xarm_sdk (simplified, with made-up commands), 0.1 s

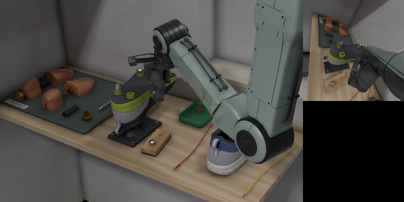R 505 -213 955, 0 0 -100, 69 -72 0, 5, tips 22 38 128, 25 71 131, 8 54 75, -14 51 67. Camera -183 850 1647, 48 -73 -49, -85 -53 -4
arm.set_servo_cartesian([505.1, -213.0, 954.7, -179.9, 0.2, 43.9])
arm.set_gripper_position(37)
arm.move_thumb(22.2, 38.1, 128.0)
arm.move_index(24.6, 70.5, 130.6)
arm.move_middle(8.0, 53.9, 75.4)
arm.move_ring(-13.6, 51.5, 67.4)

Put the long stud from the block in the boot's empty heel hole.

arm.set_servo_cartesian([536.2, -209.6, 986.6, -179.9, 0.2, 52.9])
arm.set_gripper_position(0)
arm.move_thumb(22.6, 42.7, 126.6)
arm.move_index(25.5, 64.8, 128.0)
arm.move_middle(8.0, 53.4, 76.2)
arm.move_ring(-13.6, 51.5, 67.3)
